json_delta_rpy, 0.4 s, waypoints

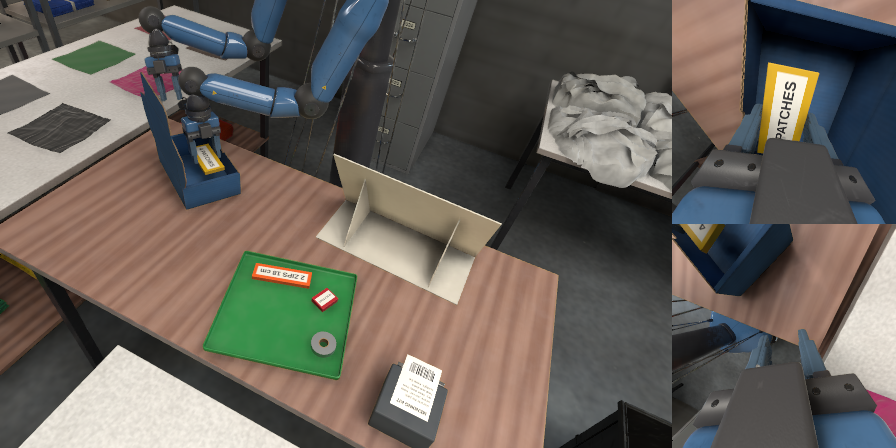R 479 -243 130, -1 34 -94, 88 -45 -17, 40. L 467 33 77, -1 15 -99, 100 2 0, 59. Base. Camera 760 1061 863, -45 -55 -70, -84 52 12

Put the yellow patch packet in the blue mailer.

{"right": {"position": {"x": 0.3, "y": 0.5, "z": -0.1}}, "left": {"position": {"x": 0.4, "y": 1.2, "z": -56.1}, "rotation": {"roll": 0.0, "pitch": -0.4, "yaw": -0.5}, "grip": 0.79}, "base": {"forward": -0.1, "left": -0.1, "turn_left": 0.0}}
